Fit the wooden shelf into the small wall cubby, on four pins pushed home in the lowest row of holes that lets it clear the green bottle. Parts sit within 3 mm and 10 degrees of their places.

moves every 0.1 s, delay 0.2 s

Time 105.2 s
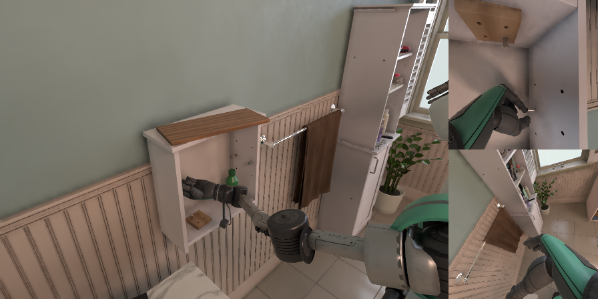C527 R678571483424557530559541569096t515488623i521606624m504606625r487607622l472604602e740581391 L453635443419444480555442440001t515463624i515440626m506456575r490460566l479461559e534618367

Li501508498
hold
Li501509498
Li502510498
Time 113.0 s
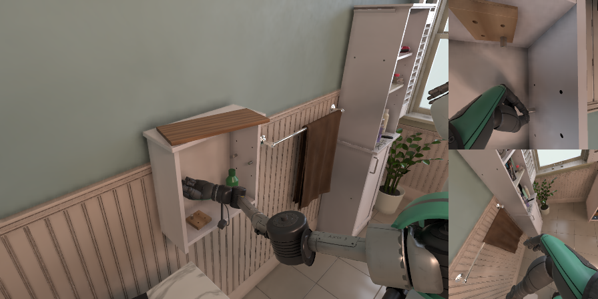C527 R680571483424557531559542569096t515488623i521606624m504606625r487607622l472604602e740581391 L452635443419444482553442439000t514459624i517449625m506456569r490459561l479460555e532619365

Li501502499
hold
hold
L483501484t501496499i501502500
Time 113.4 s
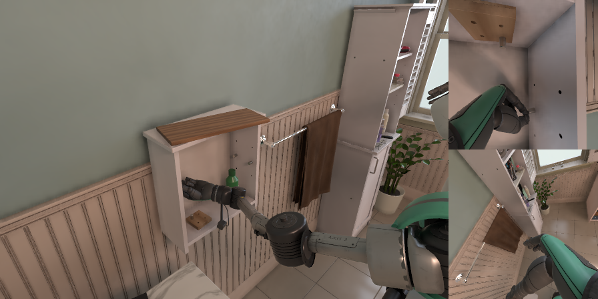C527 R680571484424557530559542569096t515488623i521606624m504606625r487607622l472604602e740581391 L452635442419444483553442439000t514460624i517449625m506456569r490459561l479460555e532619364

L490501493t501499499i501498500m500500501r500500501
L497502500t501508500i500490501m500500503r500500502l500500502
L502502505t500514500i498481502m500500505r500499503l500501504
L505501506t500514500i499483501m500500505r500500503
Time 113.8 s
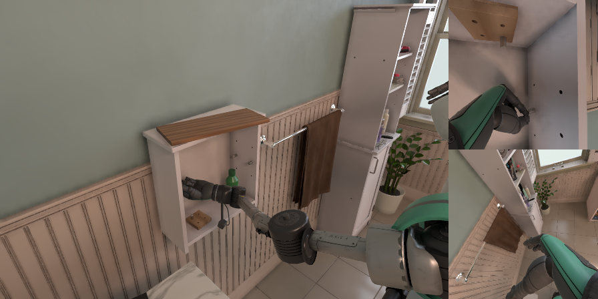C527 R678571483424557530559541569096t515488623i521606624m504606625r487607622l472604602e740581391 L452635443419444480555442440000t514461624i517449625m506456569r490459561l479460555e534619366

L506500506t500509500i499486500m500500502
L506501505502500498500t500503500i499497499m500500501
L505502503504500495500i499500500r500501501
L505505501507501490500t500499500
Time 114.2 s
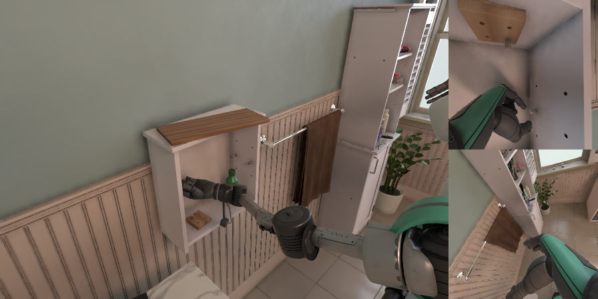C527 R677570482424557530559541570096t515488623i521606624m504606625r487607622l472604602e739581392 L453636444420445478556442441015t515474624i516431626m506456574r490459564l478461559e538619371

L505507500510502485500i500501500r500501501e484497485
L505509500513503481500r500500501e483497483
L506509501515503479500t500499501r500500501e485499483
L507510501516503478500e488501483
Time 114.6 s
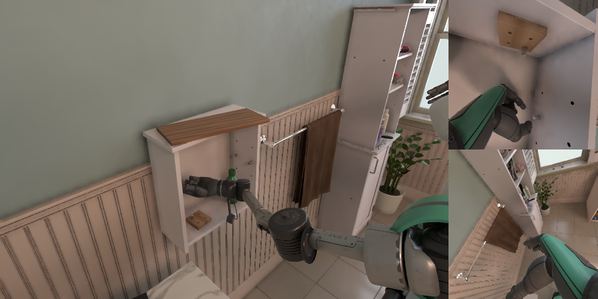C527 R678571482424557530559541569096t515488623i521606624m504606625r487607622l472604602e740581391 L456639445411462474544441433014t515474624i515432626m507456574r490460565l478461559e535618368

L508510501515503478500e489502483
L507509500515503478500t500499500
L506511500515503478500
L505510499516502478500
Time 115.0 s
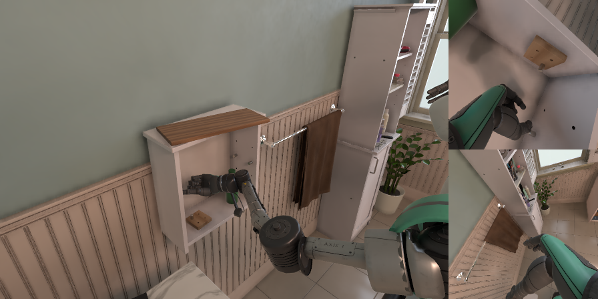C527 R678571482424557530559541569096t515488623i521606624m504606625r487607622l472604602e740581391 L459645446403499474522447418014t515473625i515432626m507456574r490460566l478461559e530618361

L505510500516503478500
L505510500516503478500
L504510499515503478500
L504511499515503478500
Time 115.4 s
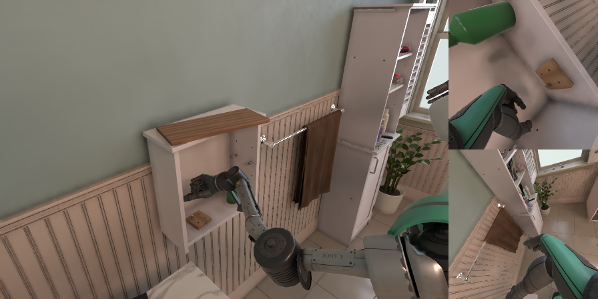C527 R678570482424557530559541569096t515488623i521606624m504606625r487607622l472604602e740581391 L461651446408535482504463407013t515472624i515432626m507456574r490460566l478461559e526620353

L504511499515503478500
L503512499514503480500
L502512499512502483500
L502511499508501488500
